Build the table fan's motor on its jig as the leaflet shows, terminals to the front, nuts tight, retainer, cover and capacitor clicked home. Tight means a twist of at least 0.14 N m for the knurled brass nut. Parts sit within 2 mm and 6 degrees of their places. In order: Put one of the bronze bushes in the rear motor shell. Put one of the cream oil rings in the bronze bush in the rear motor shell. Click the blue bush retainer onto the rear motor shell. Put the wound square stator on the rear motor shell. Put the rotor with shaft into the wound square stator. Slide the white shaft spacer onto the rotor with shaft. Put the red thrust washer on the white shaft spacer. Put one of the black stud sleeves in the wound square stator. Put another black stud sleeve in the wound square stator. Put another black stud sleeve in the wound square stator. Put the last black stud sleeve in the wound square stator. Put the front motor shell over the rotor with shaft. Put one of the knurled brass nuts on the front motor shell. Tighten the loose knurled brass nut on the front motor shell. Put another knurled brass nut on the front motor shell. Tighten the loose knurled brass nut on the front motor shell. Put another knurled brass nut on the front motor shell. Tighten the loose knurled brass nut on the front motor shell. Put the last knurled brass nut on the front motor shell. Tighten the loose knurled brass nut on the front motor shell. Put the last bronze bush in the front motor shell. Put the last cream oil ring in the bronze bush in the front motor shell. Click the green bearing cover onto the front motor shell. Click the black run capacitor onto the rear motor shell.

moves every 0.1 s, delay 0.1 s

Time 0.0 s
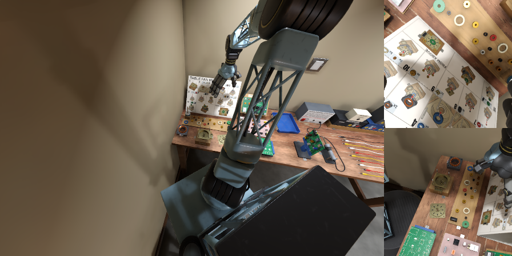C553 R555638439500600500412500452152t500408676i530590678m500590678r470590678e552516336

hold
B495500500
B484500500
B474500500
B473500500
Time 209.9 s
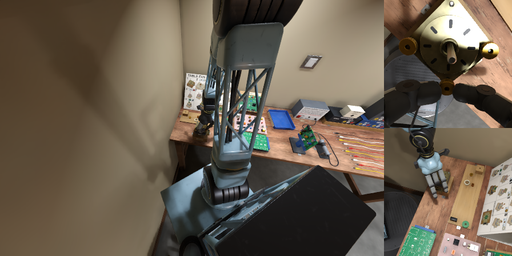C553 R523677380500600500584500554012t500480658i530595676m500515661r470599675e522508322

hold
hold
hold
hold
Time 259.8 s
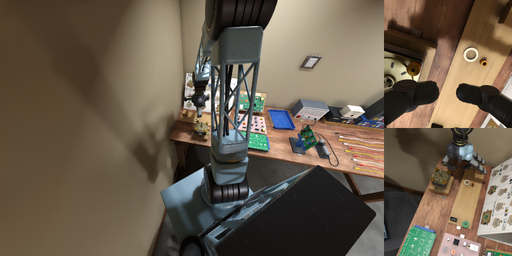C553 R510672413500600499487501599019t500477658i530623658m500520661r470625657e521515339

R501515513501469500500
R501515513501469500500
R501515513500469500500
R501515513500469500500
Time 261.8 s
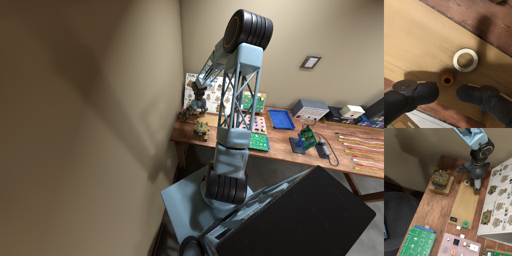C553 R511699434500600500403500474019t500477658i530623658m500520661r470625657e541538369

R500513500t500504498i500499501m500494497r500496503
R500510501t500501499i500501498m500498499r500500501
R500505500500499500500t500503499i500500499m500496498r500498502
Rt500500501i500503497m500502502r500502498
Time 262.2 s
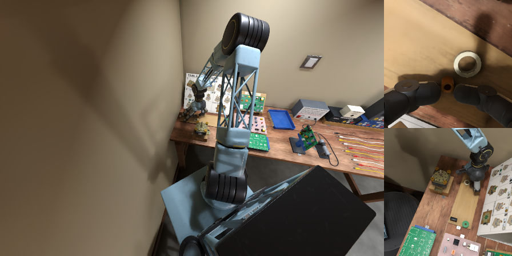C553 R511703434500600500403500474013t500480657i530622659m500516659r470622658e541541372

Ri500503497
Ri500503497m500503501
Rt500502500i500505496m500498500
Rt500505500m500495500
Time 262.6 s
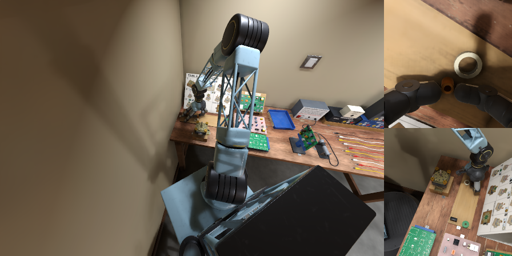C553 R511704434500600500404500473014t500480658i530619662m500518660r470624657e541541372

Rt500505500
Rt500505500m500495500
Rt500500499m500499499
Rt500503497i500500499m500493496r500499502
Rt500506496i500496503m500488493r500496504
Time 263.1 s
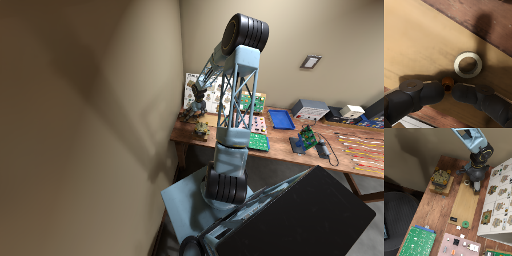C553 R511703434500600500404500473007t500484659i530623659m500514661r470624657e541541372

Rt500509494i500493506m500485491r500493506
R500498498i500493505r500493506
R501485491t500510494i500495504r500492506
R502470481500501500500i500495503r500492506
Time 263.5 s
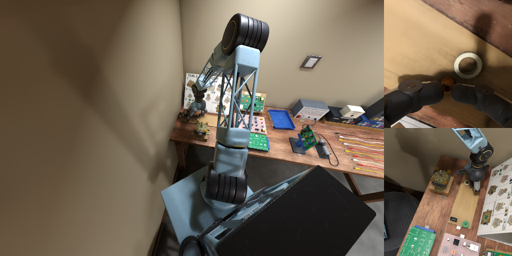C553 R512703434500600500404500473007t500483658i530614666m500513660r470619662e541541372

R503460469i500493504r500492506
R504460461500501501500i500495503m500485492r500492505
R505461458i500493504r500492505
R505461457499502500500i500493504r500492505
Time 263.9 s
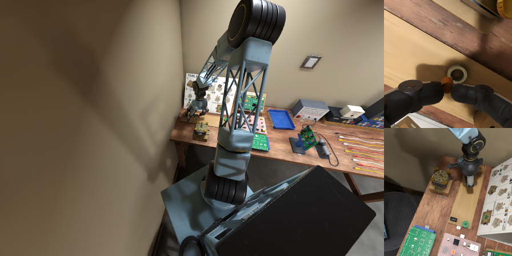C553 R513689422500600500403500474007t500483658i530607670m500513660r470610669e542528358

R504461457r500492505
R504461457499502500500
R505463459i500497501
R504466462
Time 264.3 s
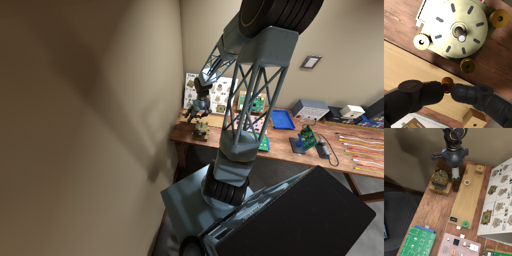C553 R515673404500600501403500477007t500483658i530600674m500513660r470600674e541514335

R503474470499501500500i500497501
R502483478i500496501
R501493489
R501498497
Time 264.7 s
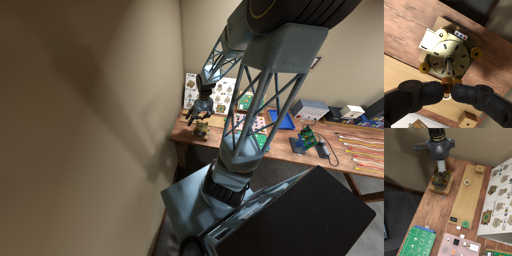C553 R516661391500600501403500478007t500483658i530596675m500513660r470599675e537506316

hold
hold
hold
R499502500
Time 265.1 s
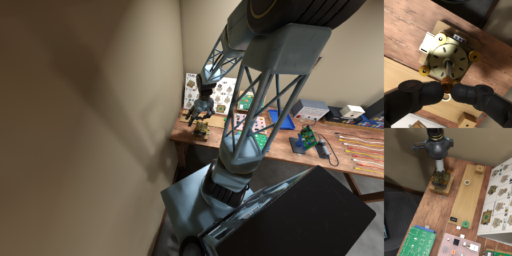C553 R516661390500600500402500478007t500483658i530594676m500513660r470599675e537506315

R499505500
R499506500
R500505501
R500505500
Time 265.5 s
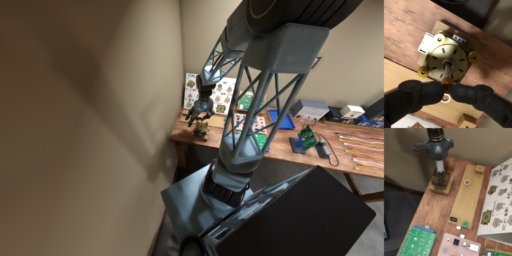C553 R516663390500600500402500478007t500483658i530594676m500513660r470599675e537507317

R500505500
R500505500
R500505500
R500505500
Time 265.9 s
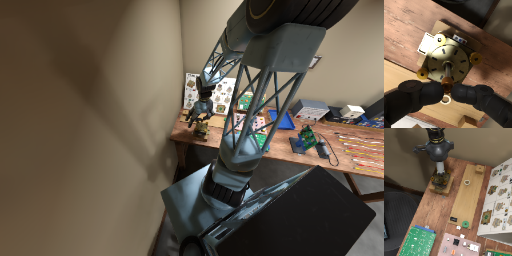C553 R516665390500600500402500478007t500483658i530594676m500513660r470599675e538507319

R500505500
R500504500
hold
hold
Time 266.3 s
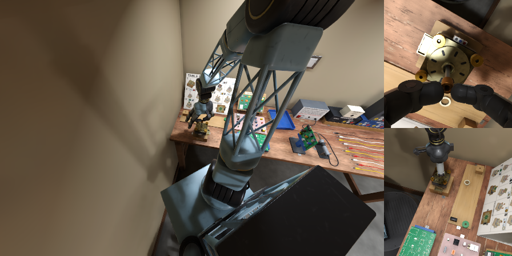C553 R516667390500600500402500478007t500483658i530594676m500513660r470599675e538508321

hold
R500507499
R500515499
R499518499
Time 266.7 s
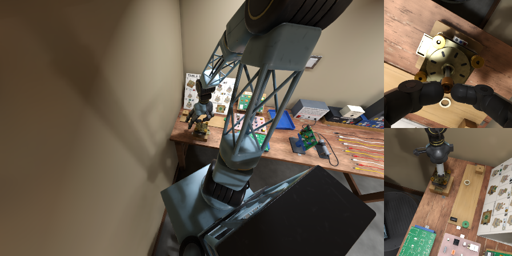C553 R516669390500600500402500478007t500483658i530594676m500513660r470599675e538508322

R499516499
R499512498
R500509499
R500505500
